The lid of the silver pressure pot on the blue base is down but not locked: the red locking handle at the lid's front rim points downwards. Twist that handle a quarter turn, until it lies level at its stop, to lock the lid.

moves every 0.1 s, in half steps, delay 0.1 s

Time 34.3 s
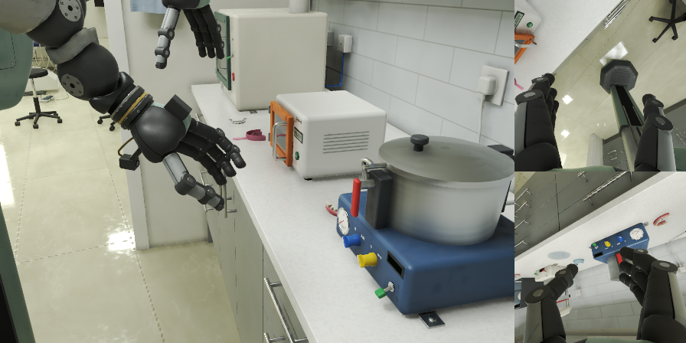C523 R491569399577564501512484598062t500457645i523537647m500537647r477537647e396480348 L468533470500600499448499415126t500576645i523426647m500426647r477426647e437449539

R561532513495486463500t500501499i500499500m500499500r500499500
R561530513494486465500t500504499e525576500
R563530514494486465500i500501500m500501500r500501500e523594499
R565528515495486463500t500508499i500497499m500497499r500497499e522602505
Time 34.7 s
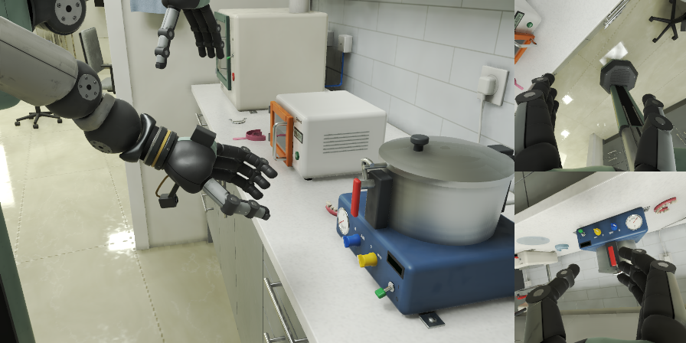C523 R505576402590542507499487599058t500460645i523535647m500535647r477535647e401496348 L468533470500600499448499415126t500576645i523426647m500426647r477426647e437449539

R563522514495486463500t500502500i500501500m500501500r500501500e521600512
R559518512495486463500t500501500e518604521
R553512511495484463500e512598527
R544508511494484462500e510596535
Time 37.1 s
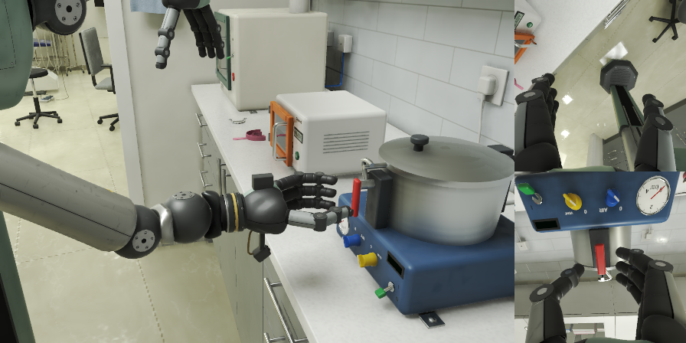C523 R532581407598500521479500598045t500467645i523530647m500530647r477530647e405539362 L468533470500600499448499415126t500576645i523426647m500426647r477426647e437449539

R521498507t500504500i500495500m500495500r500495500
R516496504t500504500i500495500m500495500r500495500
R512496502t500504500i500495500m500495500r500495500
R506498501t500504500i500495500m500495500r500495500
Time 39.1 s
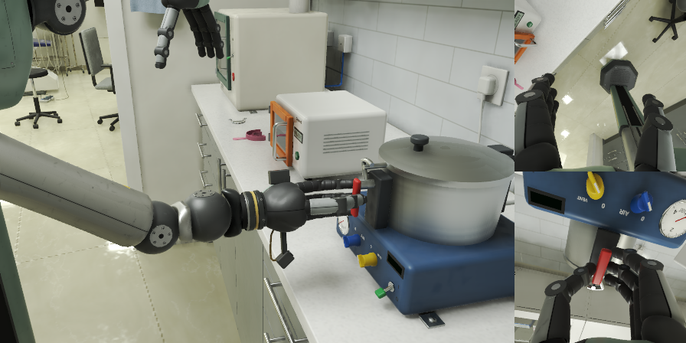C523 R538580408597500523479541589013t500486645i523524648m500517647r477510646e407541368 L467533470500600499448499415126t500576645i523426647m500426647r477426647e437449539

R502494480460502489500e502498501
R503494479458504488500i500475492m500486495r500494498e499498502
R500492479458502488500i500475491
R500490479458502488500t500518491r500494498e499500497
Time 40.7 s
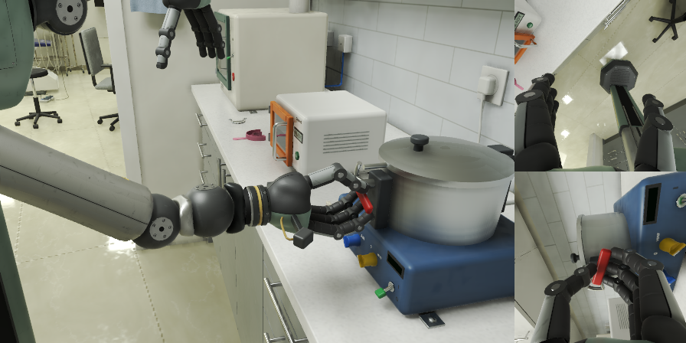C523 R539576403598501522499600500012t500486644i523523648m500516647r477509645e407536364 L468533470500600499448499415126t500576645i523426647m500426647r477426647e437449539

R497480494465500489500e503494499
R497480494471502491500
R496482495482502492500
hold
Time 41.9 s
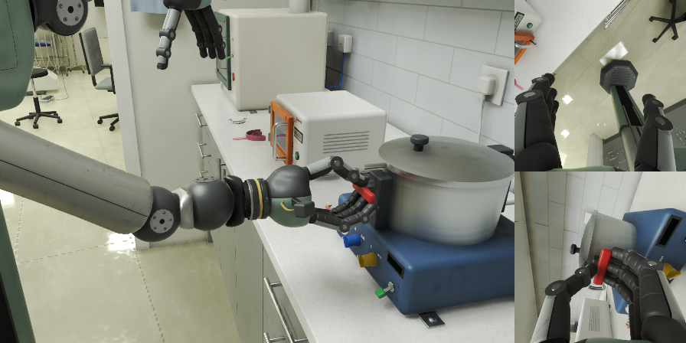C523 R539574403598502522506594468012t500488644i523525648m500518647r477510646e407533362 L468533469500600499448499415126t500576645i523426647m500426647r477426647e436449540

hold
hold
hold
R496490495513500498500t500512494i500482495m500488496r500492497
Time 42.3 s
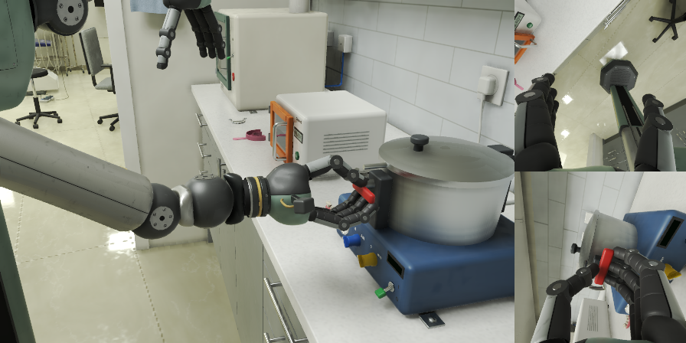C523 R539573403598502522505594467012t500490643i523527649m500520648r477512646e408532362 L468533469500600499448499415126t500576645i523426647m500426647r477426647e436449540

R497498494529500502500t500504498i500493499m500495499r500497499
R497502494534500505500t500499500i500501500m500499500r500499500
R494506494533500507500m500501500r500498499
R485508494520500504500t500498500i500503500r500497499
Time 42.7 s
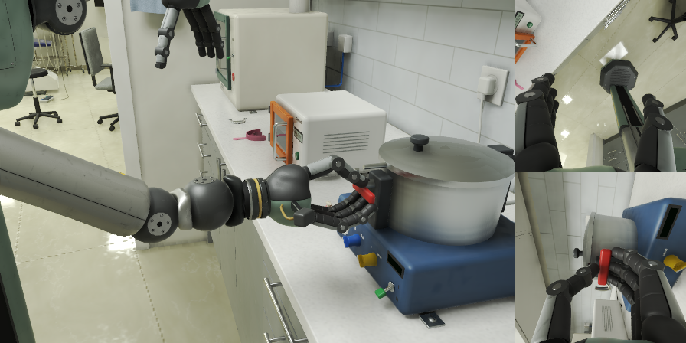C523 R539573403598500522502599489014t500489643i523526649m500521648r477518648e406537362 L467533470500600499448499415126t500576645i523426647m500426647r477426647e437449539

R473508492508500502500t500498500i500503500m500500499
R450506488t500496500i500504500m500502499r500497498
R428506485t500490501i500505499m500506499r500504498
R412504481t500486502i500505499m500508500r500510500
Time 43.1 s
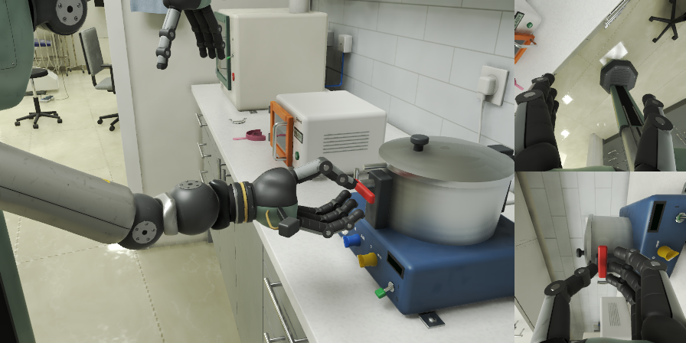C523 R530573400598500522502600493020t500485643i523530649m500523647r477516646e402535353 L468533470500600499448499415126t500576645i523426647m500426647r477426647e437449539

R409504479t500484501i500506498m500509499r500513500
R421502481t500485501i500507499m500510500r500513501e468486450
R436502487500500500500t500485501i500509499m500511500r500513501
R456500492t500488500r500511500
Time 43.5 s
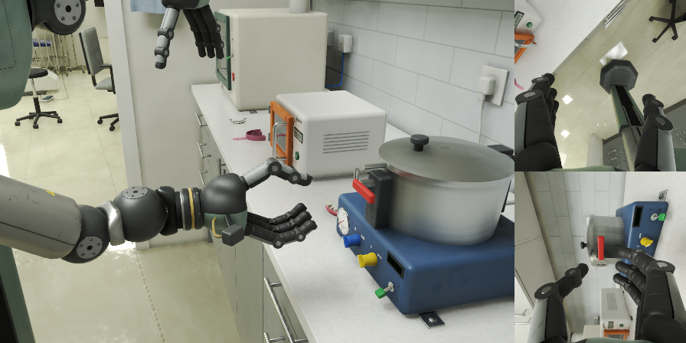C523 R514574397598500521502600493048t500469645i523538647m500534647r477531647e394532341 L468533469500600499448499415126t500576645i523426647m500426647r477426647e437449539

R471500495m500504500r500507500
R483500497i500501500
Ri500499500
Ri500497500
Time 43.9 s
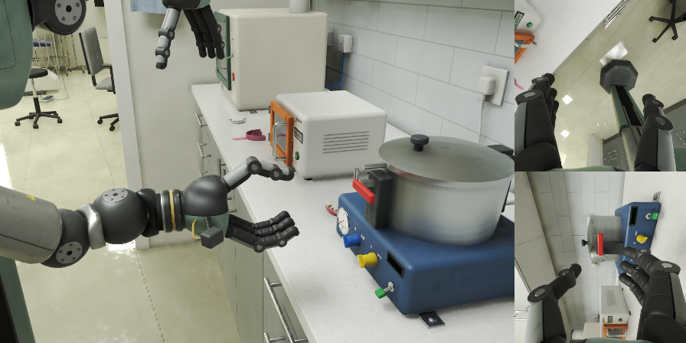C523 R510574396598500521502600493059t500461645i523541647m500538647r477537647e392532339 L468533470500600499448499415126t500576645i523426647m500426647r477426647e437449539

Ri500497500
Ri500497500
hold
hold
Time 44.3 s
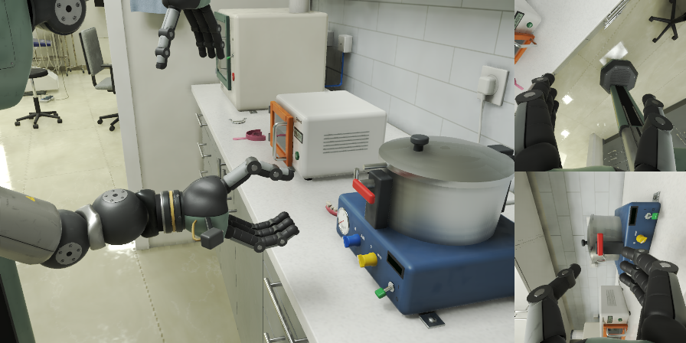C523 R510574396598500522502600493060t500461645i523538647m500538647r477537647e392532339 L468533470500600499448499415126t500576645i523426647m500426647r477426647e437449539

hold
hold
hold
hold
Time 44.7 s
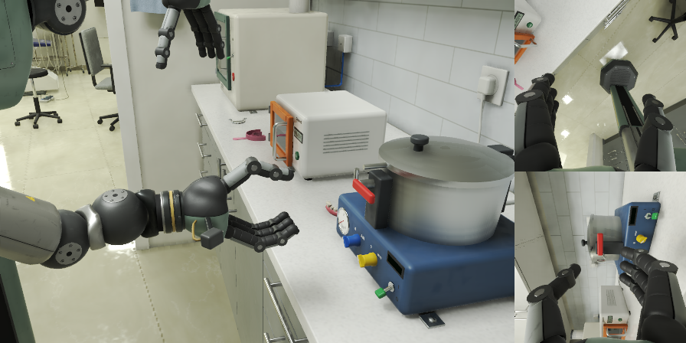C523 R510574396598500522502600493060t500461645i523538647m500538647r477537647e392532339 L468533470500600499448499415126t500576645i523426647m500426647r477426647e437449539

done
